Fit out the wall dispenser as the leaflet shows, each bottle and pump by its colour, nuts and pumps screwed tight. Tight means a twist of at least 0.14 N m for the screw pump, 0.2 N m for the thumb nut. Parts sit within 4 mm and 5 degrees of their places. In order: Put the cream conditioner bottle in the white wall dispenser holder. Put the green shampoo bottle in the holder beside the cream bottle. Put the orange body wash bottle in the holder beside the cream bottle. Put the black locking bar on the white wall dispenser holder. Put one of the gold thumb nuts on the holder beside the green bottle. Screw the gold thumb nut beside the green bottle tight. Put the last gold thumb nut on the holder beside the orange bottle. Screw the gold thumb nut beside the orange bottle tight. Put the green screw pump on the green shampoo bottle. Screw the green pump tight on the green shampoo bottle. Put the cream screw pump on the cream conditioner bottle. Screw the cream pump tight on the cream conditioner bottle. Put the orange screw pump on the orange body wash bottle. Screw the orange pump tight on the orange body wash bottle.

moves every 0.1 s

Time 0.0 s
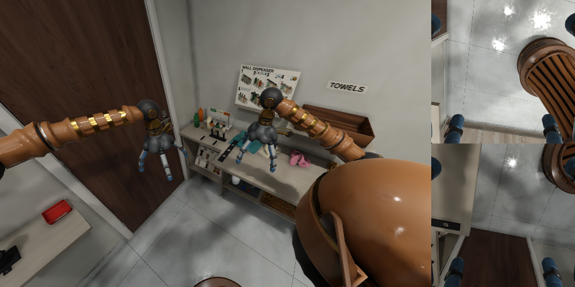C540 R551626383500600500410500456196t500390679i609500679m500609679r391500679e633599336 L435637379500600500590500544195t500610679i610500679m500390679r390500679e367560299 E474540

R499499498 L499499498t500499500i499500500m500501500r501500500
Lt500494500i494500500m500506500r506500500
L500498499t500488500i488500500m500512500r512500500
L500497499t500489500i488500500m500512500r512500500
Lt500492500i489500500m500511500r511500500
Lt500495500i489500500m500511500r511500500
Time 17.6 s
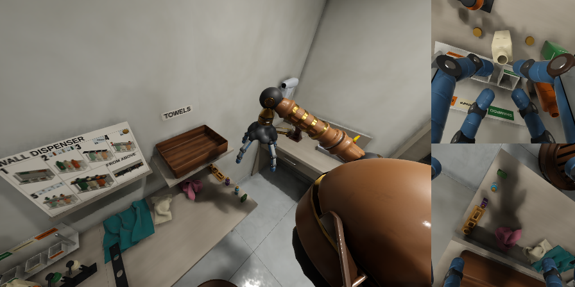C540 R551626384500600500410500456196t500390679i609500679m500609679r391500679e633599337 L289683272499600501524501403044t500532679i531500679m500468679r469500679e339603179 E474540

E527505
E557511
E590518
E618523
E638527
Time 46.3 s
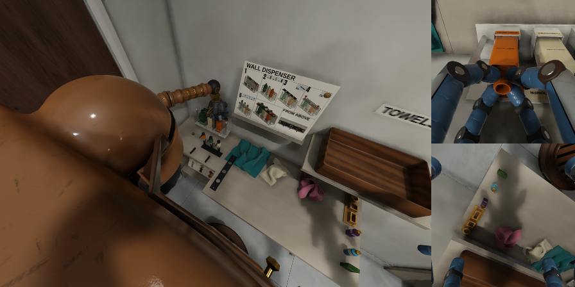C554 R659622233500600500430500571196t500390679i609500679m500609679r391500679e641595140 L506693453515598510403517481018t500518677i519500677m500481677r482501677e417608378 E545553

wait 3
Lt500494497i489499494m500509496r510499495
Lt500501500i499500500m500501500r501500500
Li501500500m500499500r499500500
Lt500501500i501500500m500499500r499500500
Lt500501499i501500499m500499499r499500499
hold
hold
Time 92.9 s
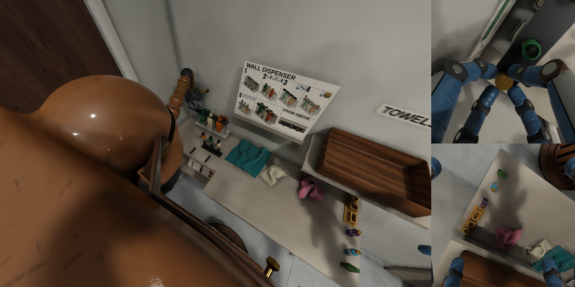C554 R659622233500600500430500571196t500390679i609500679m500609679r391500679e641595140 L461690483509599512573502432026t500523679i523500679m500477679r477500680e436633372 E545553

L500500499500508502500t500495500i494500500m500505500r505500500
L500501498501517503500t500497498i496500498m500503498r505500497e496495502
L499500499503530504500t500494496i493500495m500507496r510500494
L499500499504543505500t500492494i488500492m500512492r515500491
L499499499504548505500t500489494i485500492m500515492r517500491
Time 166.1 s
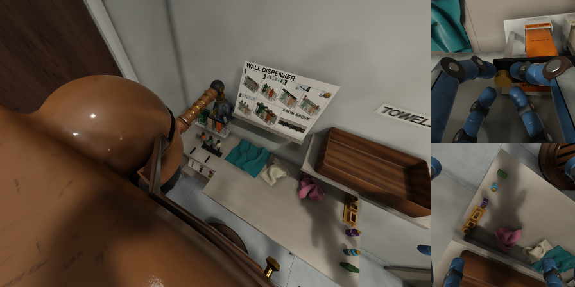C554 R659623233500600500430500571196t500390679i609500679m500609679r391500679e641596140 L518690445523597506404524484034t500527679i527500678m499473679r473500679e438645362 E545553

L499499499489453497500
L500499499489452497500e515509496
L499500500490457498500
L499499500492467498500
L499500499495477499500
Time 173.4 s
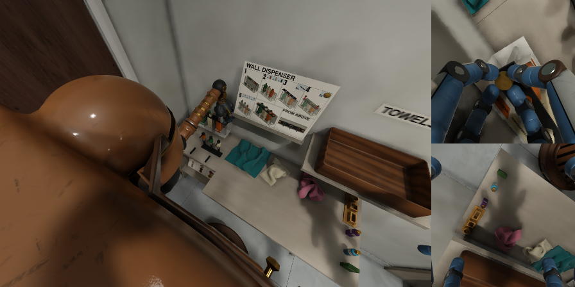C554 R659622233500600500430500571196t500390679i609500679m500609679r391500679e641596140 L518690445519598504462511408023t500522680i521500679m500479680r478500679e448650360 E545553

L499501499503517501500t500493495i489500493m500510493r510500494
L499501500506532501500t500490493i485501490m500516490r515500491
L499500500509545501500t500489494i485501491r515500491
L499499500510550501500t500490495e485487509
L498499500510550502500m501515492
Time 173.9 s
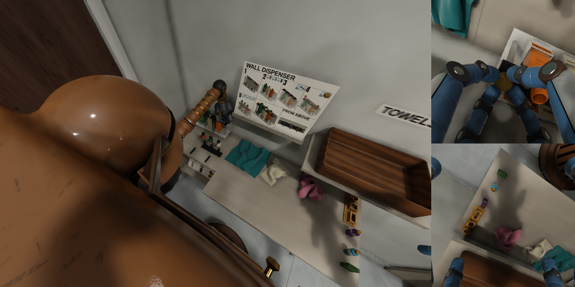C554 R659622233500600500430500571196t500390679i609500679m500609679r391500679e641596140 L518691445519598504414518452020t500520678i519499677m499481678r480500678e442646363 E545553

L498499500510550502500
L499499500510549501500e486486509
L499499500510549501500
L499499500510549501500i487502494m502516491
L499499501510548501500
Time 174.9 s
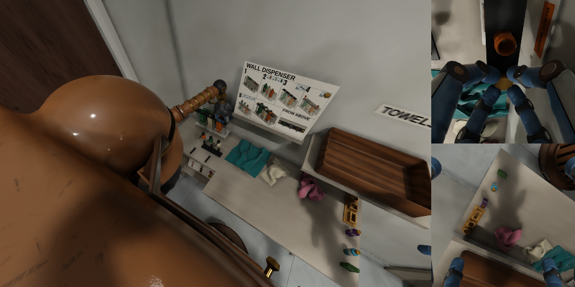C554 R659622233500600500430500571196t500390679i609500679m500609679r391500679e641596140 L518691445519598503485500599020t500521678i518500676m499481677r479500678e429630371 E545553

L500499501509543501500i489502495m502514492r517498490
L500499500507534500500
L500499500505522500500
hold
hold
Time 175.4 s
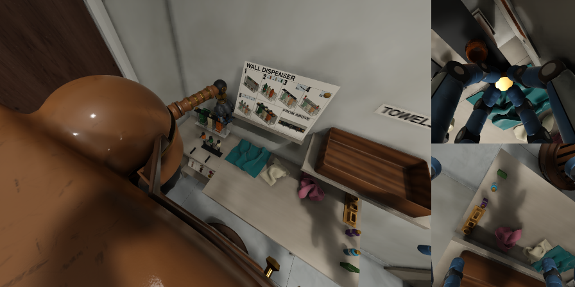C554 R659622233500600500430500571196t500390679i609500679m500609679r391500679e641596140 L518691445518598503538490592020t500521678i519500676m499482677r479500678e427625374 E545553

hold
L500498500501500498500t500494497i494501498m501507497r509499496
L499497500502500497500t500499500i499500500m500501500r501500500e495500498
L499496500502499496500t500501500i501500500m500499500r499500500
L499496500502497496500t500502499i501500499m500499499r499500499
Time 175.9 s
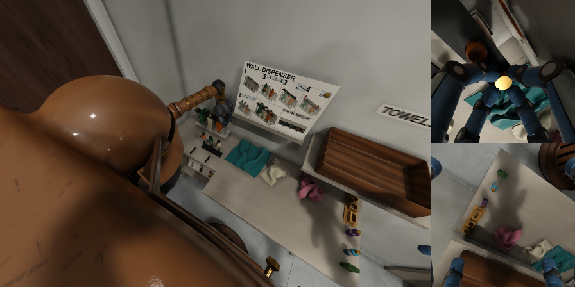C554 R659622233500600500430500571196t500390679i609500679m500609679r391500679e641596140 L518690445522597506537487592023t500522679i520500677m499479678r478500679e425626372 E545553

L500498500499489497500t500503499i502500499m500499499r498500499
L500499499496479498500t500503500i503500500m500499499r497500500
L500499499492466498500t500503500m500499499r497500500
L500499499490457497500i501500500
L500500499489453497500t500501500m499499499
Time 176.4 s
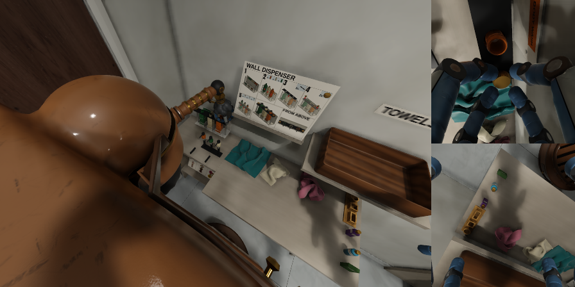C554 R659622233500600500430500571196t500390679i609500679m500609679r391500679e641595140 L518690446523597507479498598029t500526678i523500677m500477677r475500678e427632369 E545553

L500499499489452497500m500499500e512513495
L499499499489452497500t500501500i502500501m500498501r499500500
L499499499489452497500i502500501
L500500499488452497500i502500501m500498501r499500500
L500500499488452497500t500500501i502500501m500498501r499500501e515512495
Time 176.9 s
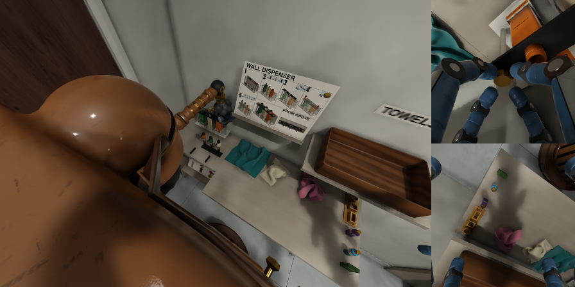C554 R659622233500600500430500571196t500390679i609500679m500609679r391500679e641596140 L518690445523597506410519540032t500527678i525500678m499475677r474500678e433640365 E545553

L499500499489452497500r499500501
L499499499489452497500r499500501
L500499499489452497500i501500501m501499501
L500500500489452497500i501500501e515509496
L500500499489452497500
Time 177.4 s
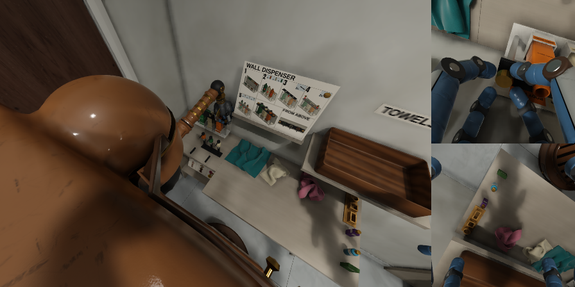C554 R659622233500600500430500571196t500390679i609500679m500609679r391500679e641596140 L518690446523597507418523448034t500527679i527500679m500473679r473500679e441647360 E545553

L499499500489454497500i501500500
L499500499491463498500
L499500499494473499500
L499501500496481500500m499499500
L499502500497487501500r499501500
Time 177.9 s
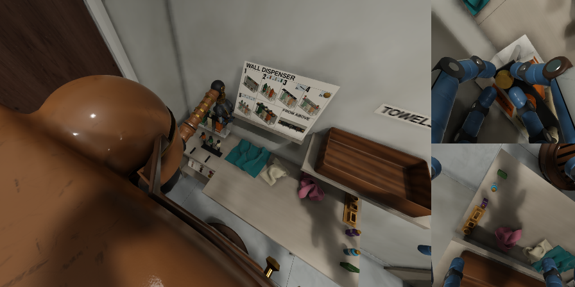C554 R659622233500600500430500571196t500390679i609500679m500609679r391500679e641596140 L518690446522597507460515410033t500527679i527500679m500474679r475499678e447652358 E545553

Lr498501501
L499501500500498500500r497501501
Lm500498501
Lr496501501
L499500500499501500500t500497500i497500500m500502500r500500501
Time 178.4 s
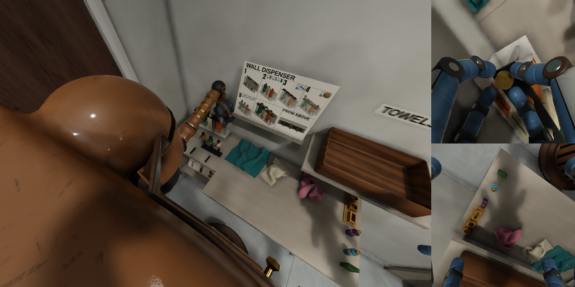C554 R659622233500600500430500571196t500390679i609500679m500609679r391500679e641596140 L518690446521598507463515408034t500527679i527500679m500473679r475500678e448652357 E545553

Lt500494500i495500500m500505500r503500501e499494506
L499500500498500501500i495500500m500505500
L499500500498500501500t500494500i495500500m500505500r505500500
L499500500498502501500t500498499i499500499m500501499r501500499
L499500500500508501500t500495497i494500497m500506497r505500497
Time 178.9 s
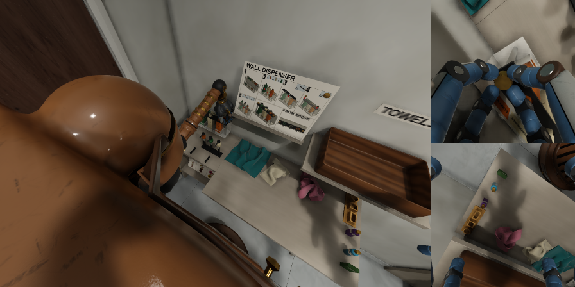C554 R659623233500600500430500571196t500390679i609500679m500609679r391500679e641596140 L518691445519598504460511409023t500521680i522500679m500478679r479500678e448650360 E545553

L499501500503517501500t500491494i488500493m500512493r511500493
L499500500507531501500t500489494i486500493m500514493r513500493
L499500500509544501500t500489494i486500492m500514492r514500493
L499499500510550502500i486501492m501515491r515500492e485487510
L499499500510552502500
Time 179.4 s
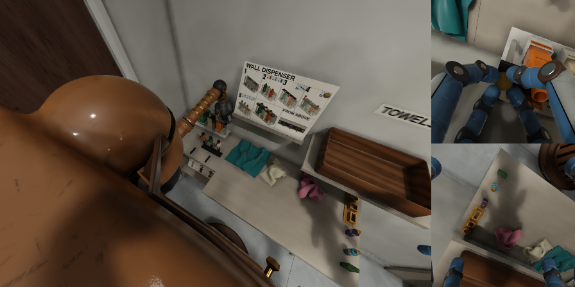C554 R659623233500600500430500571196t500390679i609500679m500609679r391500679e641596140 L518691445518598504410518461020t500520678i519499677m499480677r480500678e443646362 E545553

L499499500510552501500m501515492
L499499500510551501500
L499499500510550502500e487484510
L499499500510549501500i488502494
L499499500510549501500
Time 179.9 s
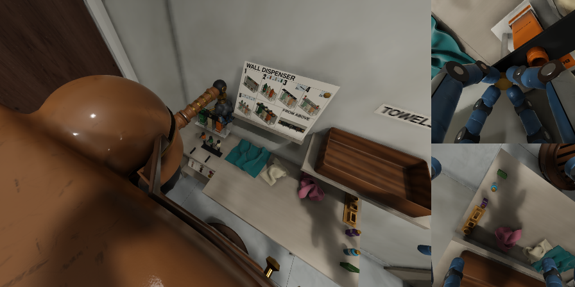C554 R659623233500600500430500571196t500390679i609500679m500609679r391500679e641596140 L518691445519598503417514554020t500520678i519499676m499480678r479500678e435638367 E545553

L499499500510549501500
L500499500510549501500e489483510
L500499500510548501500i489502495m502515491r517500490
L499499500510548501500
L499499500510548501500
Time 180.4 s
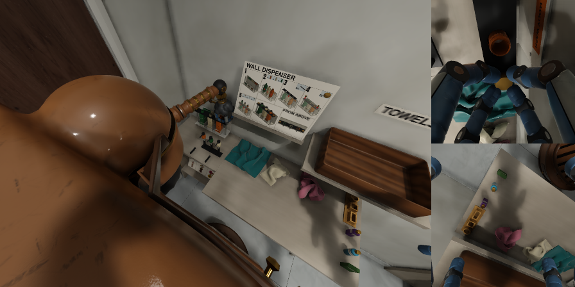C554 R659622233500600500430500571196t500390679i609500679m500609679r391500679e641595140 L518691445519598503496497600019t500520678i518500676m499481677r479500678e429630371 E545553

L500499500509542501500i490502496m502514493r517499491
L500499500507533501500
L500499500504521500500e498491505
hold
hold
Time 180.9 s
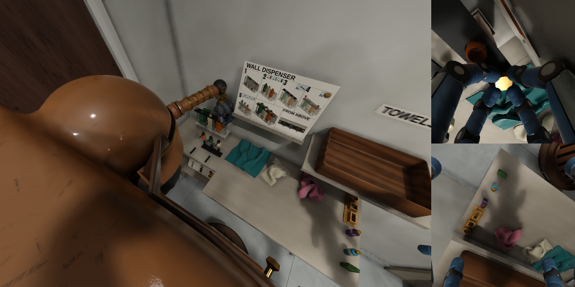C554 R659622233500600500430500571196t500390679i609500679m500609679r391500679e641595140 L518691445518598503538490592019t500520679i519501677m499481676r480500678e427625374 E545553

Lm502512494r516499491
L499498500501500498500t500494497i495501498m501506497r508499496
L499497500502500497500t500501500i499500500m500501500r499500500
L499497500502499497500i501500500m500499500
L499497499502497497500t500502500i502500500m500499500r498500500
L500498499499489497500t500502500i502500499m500499499r498500500
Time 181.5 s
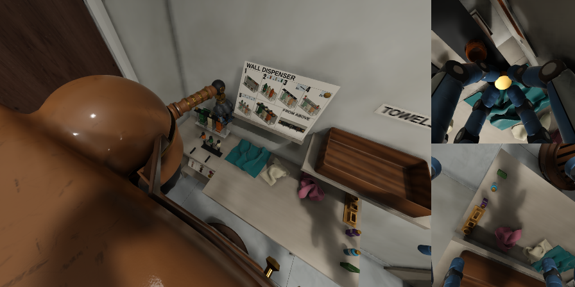C554 R659622233500600500430500571196t500390679i609500679m500609679r391500679e641595140 L518690445522597506536486592024t500522679i521500677m499478678r478500678e424626372 E545553

L500499499496479498500t500504500i503500500m500498499r497500500
L500499499492466498500m500498499r497500500
L500499499490456497500i501500500m500498499
L499500499489452497500t500501500m500499500e511514494
L499500499489452497500t500501500i502500500m500499501r498500500
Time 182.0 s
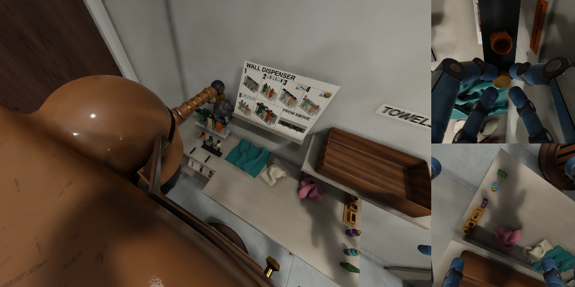C554 R659622233500600500430500571196t500390679i609500679m500609679r391500679e641595140 L518690445523597506470501595030t500526679i523500677m499476676r475500678e428633368 E545553

L499499499489452497500t500501500i503500501m500498502
L500499499489452497500t500501500i503500502m500498502
L500499499489452497500e514513495
L500500499489452497500i501500501m501499501
L499500500489452497500
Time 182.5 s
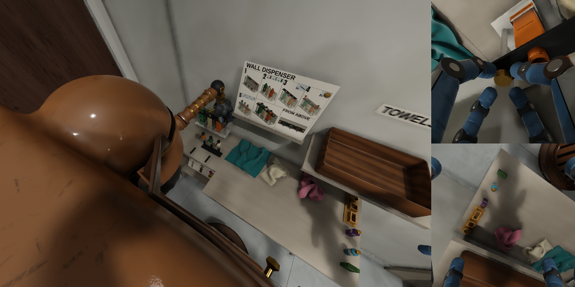C554 R659622233500600500430500571196t500390679i609500679m500609679r391500679e641595140 L518689445523597507407520531034t500527679i527500679m500473679r473500678e434642364 E545553

L499500500488452497500r499500501
L500500499488452497500i501500500e515509495
L500499499489452497500
L499499499489453497500
L499499499489454497500
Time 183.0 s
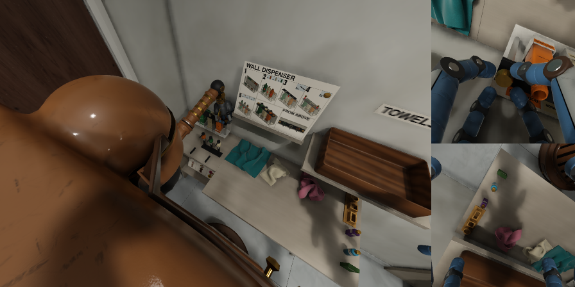C554 R659622233500600500430500571196t500390679i609500679m500609679r391500679e641596140 L518690445523597506423522440034t500527679i527500679m500473679r472500679e443649359 E545553

L500500499492462498500e512506497
L500500499494473499500
L499501500496481500500
L499502500497487501500m499499500
L499502500499494501500
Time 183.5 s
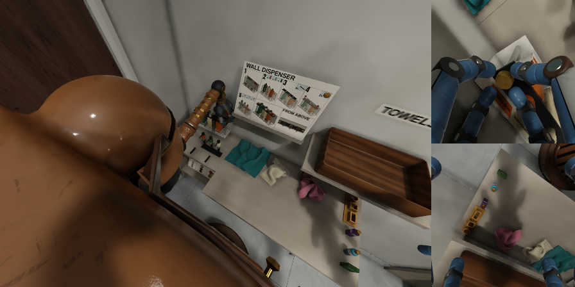C554 R659622233500600500430500571196t500390679i609500679m500609679r391500679e641596140 L518690445521598506462514409034t500527679i527500679m500474679r474499679e447651358 E545553

Lr498501500
hold
Lm500498500r497502501
Lt500498500i497500500m500502500r500501501
L499500500499500500500t500495500i495500500m500504500r502500501
L499500500498500501500i495500500r503500501
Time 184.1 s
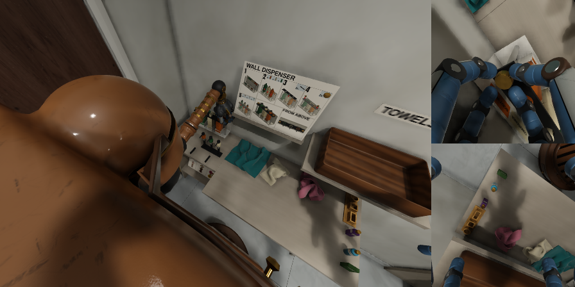C554 R659622233500600500430500571196t500390679i609500679m500609679r391500679e641596140 L518690446520598506463514408028t500524679i524500679m500476679r476500678e448651358 E545553

L499500500497500501500t500495500i495500500m500505500r504500501
L499500500498501501500t500495500i495500500m500505500r504500500
L499500499501508501500t500499499i498500499m500502499r502500499
L500500499503517500500t500495497i492500495m500507496r507500496
L499501500506532501500t500491494i486500491m501513492r513500492
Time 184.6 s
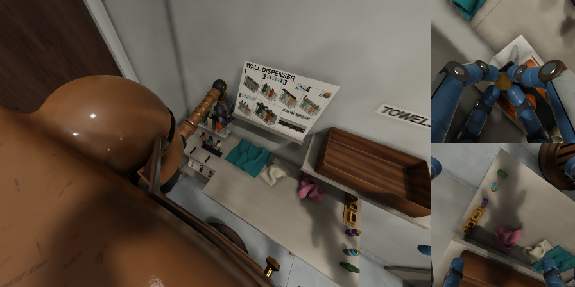C554 R659622233500600500430500571196t500390679i609500679m500609679r391500679e641596140 L518691445519598504446514417021t500521678i520500678m499480678r479500678e447650360 E545553

L499500500509545502500t500490494i485501491m501515491r516500491e487488509
L499499500510550502500t500490494i485501492
L499499500510550501500
L499499500510551501500e486486510
L499499500510551502500r515499491
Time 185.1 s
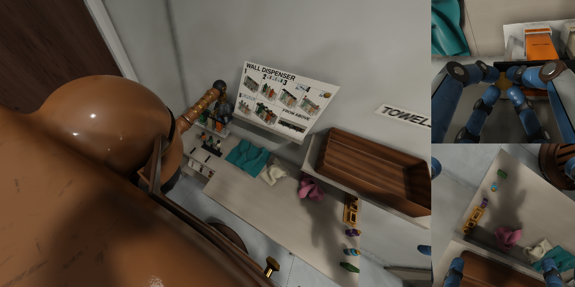C554 R659623233500600500430500571196t500390679i609500679m500609679r391500679e641596140 L518691445519598504402519500020t500520677i519499677m499480677r480500678e439643364 E545553

L499499500510550502500
L499499500509549501500i487502493m502514492r516499491
L499499500509548501500e488484510
L499499500510548501500
L499498500510549501500i488503494
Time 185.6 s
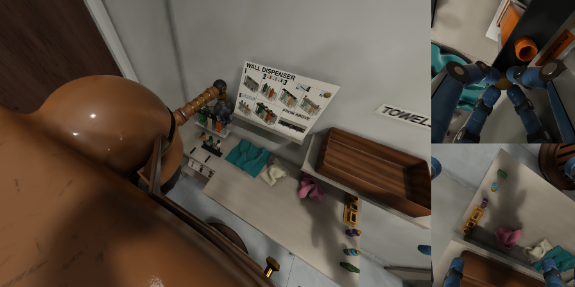C554 R659622233500600500430500571196t500390679i609500679m500609679r391500679e641595140 L518691445518598503443508582020t500520677i518499676m498481677r479500679e433635369 E545553

L500498500510549501500
L500499500510548501500i489503495r517498490e491484508
L499499500510548501500
L499499500509542500500
L500499500507533500500m503512494
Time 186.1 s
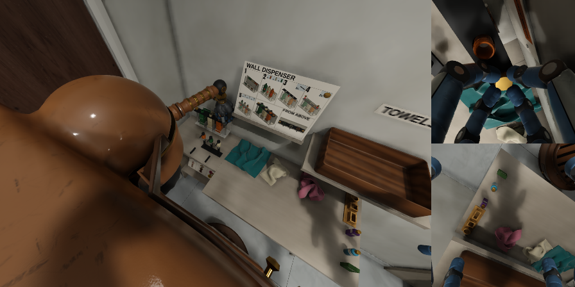C554 R659622233500600500430500571196t500390679i609500679m500609679r391500679e641596140 L518691445518598503526492596020t500521678i519501676m499481676r479500678e428627373 E545553

L500499500504520500500
L500499500502508499500
hold
hold
L499498500501499499500t500493496i492501496m501508496r512500493
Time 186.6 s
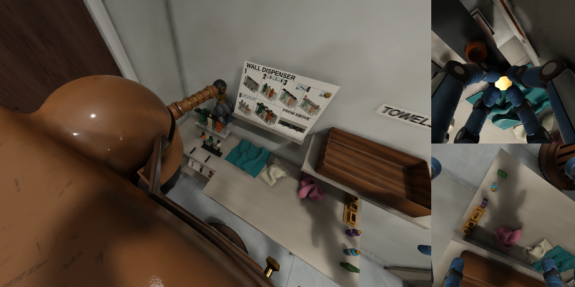C554 R659622233500600500430500571196t500390679i609500679m500609679r391500679e641596140 L518691445519598504538489592020t500520678i519501677m500481677r480499678e427626373 E545553

L499497500502499498500t500498499i497500499m500503499r504500498
L499497499502499497500t500501500i501500500m500499500r499500500
L499497499501497497500t500502500r498500500
L499498499499489497500t500503500i501500499m500499499r497500500
L500499499496479497500t500503500i502500499m500498499r497500500
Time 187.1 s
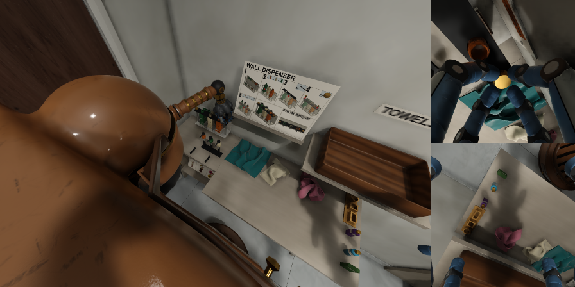C554 R659622233500600500430500571196t500390679i609500679m500609679r391500679e641595140 L518690445523597507526487596025t500523677i521501677m500478677r478499678e425628371 E545553

L500499499492466497500t500503500i503500499r497500500e507509497
L500499499489456497500i502500500m500498500
L500499499489453497500m500499500r498500500
L500500499489452497500t500501501i502500501m500498501r498500501
L499500499489452497500t500502501i503500502m500497502r498501501
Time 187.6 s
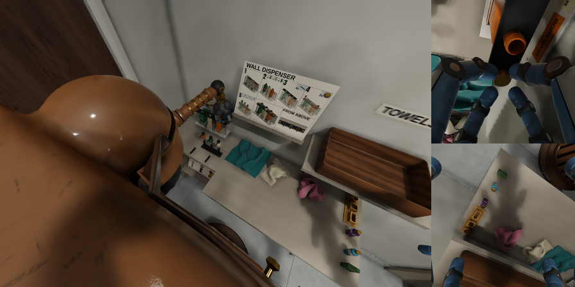C554 R659622233500600500430500571196t500390679i609500679m500609679r391500679e641595140 L518690445523597507445508583030t500526678i524501677m500476677r475499678e429636367 E545553

L499500499488452497500r498501501e513512495
L499499499488452497500i502499501m500498501
L499499500489452498500
L500500499489452498500
L500500499489452497500m500499500
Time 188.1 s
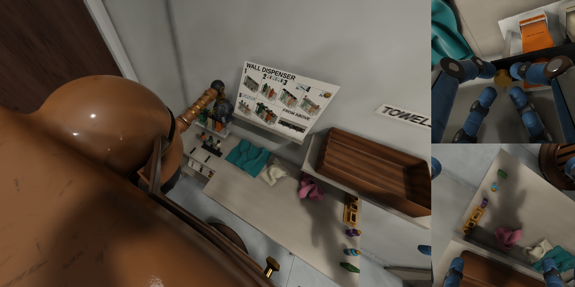C554 R659622233500600500430500571196t500390679i609500679m500609679r391500679e641595140 L518690445523597506403523502034t500527678i527500678m500473679r473500679e437644363 E545553

L500499499489452497500e515510495
L499499499489452497500
L499499500489453497500
L499500499489454497500
L500500499491462498500e511505497
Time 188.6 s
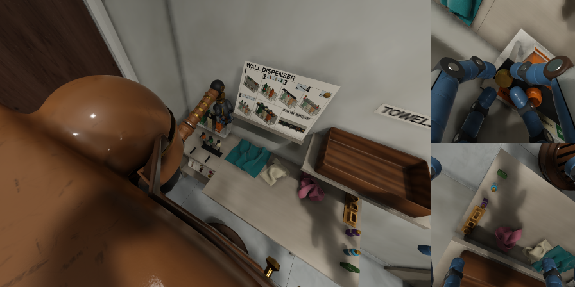C554 R659622233500600500430500571196t500390679i609500679m500609679r391500679e641595140 L518690445523597506440519422034t500527678i527500678m500473679r473500679e445650358 E545553

L500500499494473498500
L499500501496481500500r499500500
L499502500497487501500
L499502500499494501500
L499501500r498500501
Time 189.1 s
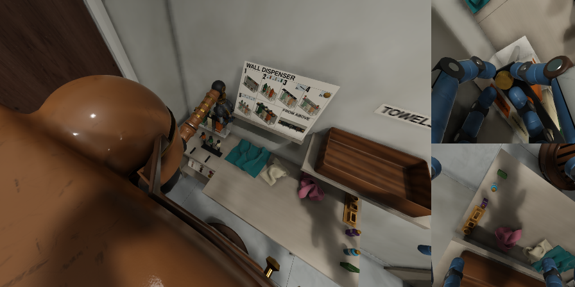C554 R659622233500600500430500571196t500390679i609500679m500609679r391500679e641596140 L518690445521598507464514408034t500527678i527500678m500473678r475500678e448652358 E545553

hold
Lm500499501r497500502
Lt500498500i498500500m500502500r500500501
L499500500499500500500t500496500i496500500m500504500r503500500
L499500500498500501500t500496500m500505500r504500500
L499500500498500501500t500496500i496500500m500505500r504500500
L499500500498502501500t500496500i496500500m500505500r504500500
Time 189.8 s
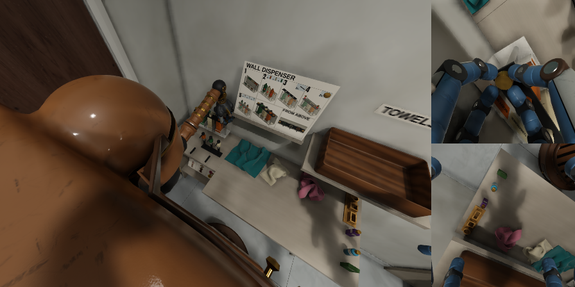C554 R659622233500600500430500571196t500390679i609500679m500609679r391500679e641596140 L518691445520598505463512408025t500522679i523500679m500478679r478500679e448651359 E545553

L499500499500508501500t500498500i496500500m500504500r504500500
L500501499503517501500t500498499i496500498m500504498r504500498
L500501500506531501500t500494496i490501494m500511494r510500494
L499500500509544501500t500489494i485501491m501516490r516500490e487489508
L499500499510550502500t500489494m501516491r517499491
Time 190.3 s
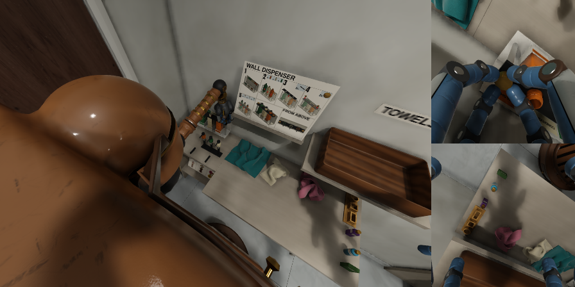C554 R659622233500600500430500571196t500390679i609500679m500609679r391500679e641596140 L518691445519598504426517435020t500520678i520499678m499481678r480500678e445648361 E545553

L499500499510551502500r516499491
L499499500510551501500e486486510
L499499500510551501500
L499499500510550502500i487502493
L499499500510549502500
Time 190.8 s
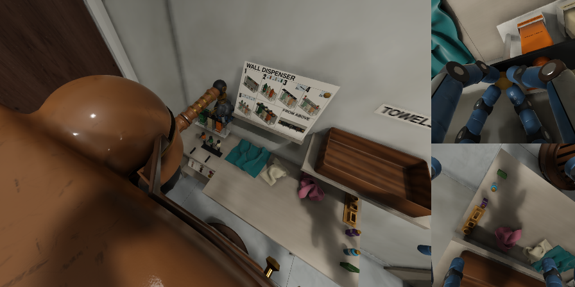C554 R659623233500600500430500571196t500390679i609500679m500609679r391500679e641596140 L518691445519598504406517529020t500520678i519499677m499481678r480500678e437641366 E545553

L499499500510549501500e488484510
L499499500510548501500
L499499500510548501500i489502494m502515491r517499490
L499499500510549501500
L499499500510549501500
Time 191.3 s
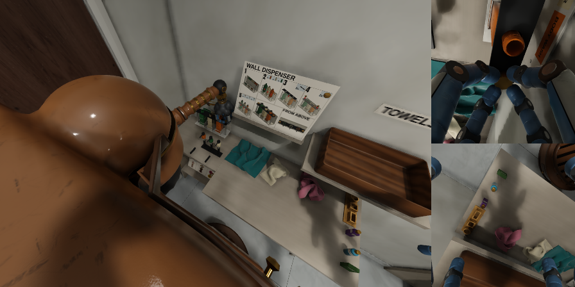C554 R659622233500600500430500571196t500390679i609500679m500609679r391500679e641596140 L518691445519598503468503595020t500521678i519500676m499481677r480500678e431633370 E545553

L499499501510548501500e492483510
L500499500508542501500i490502496m502514493r517498490
L500499500507532501500
L500499500505520500500
L500499500502508499500
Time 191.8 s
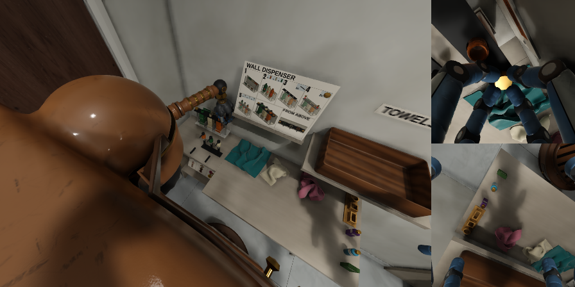C554 R659622233500600500430500571196t500390679i609500679m500609679r391500679e641595140 L518691445518598504536490593020t500521678i519500677m499481677r480500678e427626373 E545553

hold
hold
L499500500501499499500t500492496i492501496m501510495r511500494
L499498500502499498500t500498499i497500499m500503499r503500499
L499498500502499497500t500501500i501500500m500499500r499500500
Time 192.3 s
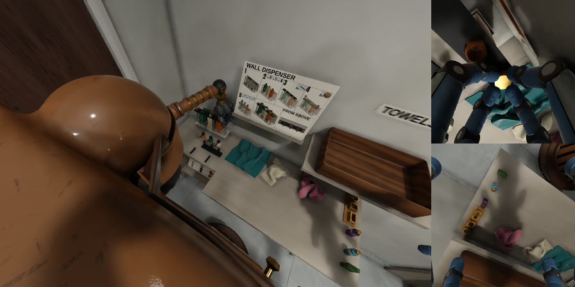C554 R659622233500600500430500571196t500390679i609500679m500609679r391500679e641595140 L518690445520598505537488592020t500520678i520500677m500480678r481499677e426626373 E545553

L499498500501498497500t500502500r498500500
L499498499499489497500t500503500i502500499m500499499r497500500
L500498499496478498500t500503500i502500500m500499499r497500500
L500499499492466498500t500504500i503500500m500498499r496500500
L500500499490457497500m500498499e510512495
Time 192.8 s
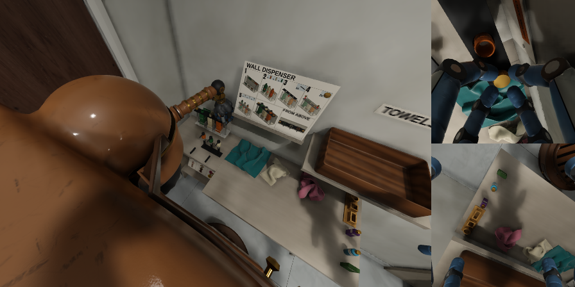C554 R659622233500600500430500571196t500390679i609500679m500609679r391500679e641595140 L518690445523597506506492600027t500524678i523500677m500477678r477499677e426631369 E545553

L500499499489453497500m500497500
L499499499489452497500t500501501i502500501m500497501r498501501
L499500499489452497500i502500501r498501501
L499500499489452497500i502500501m500498501r498500501
L500499499489452497500t500501500i502500501r498500501e514512495
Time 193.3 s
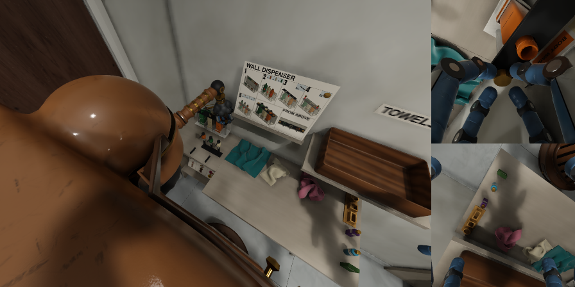C554 R659622233500600500430500571196t500390679i609500679m500609679r391500679e641596140 L518690445523597506424514564033t500526679i526500678m500474678r474500678e432640365 E545553

L500499499489452497500
L499500500489452497500
L500500499488452497500
L500500499488452497500e515510496
L499499499489452497500
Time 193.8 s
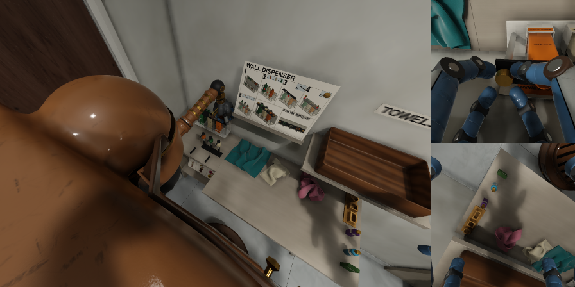C554 R659622233500600500430500571196t500390679i609500679m500609679r391500679e641595140 L518690445523597506406524474034t500527679i527500679m500473678r473500679e440647361 E545553

L499499500489452497500
L499500499489454497500
L499500499491463498500e512505497
L500500499494473499500
L499500500496481500500m500499501
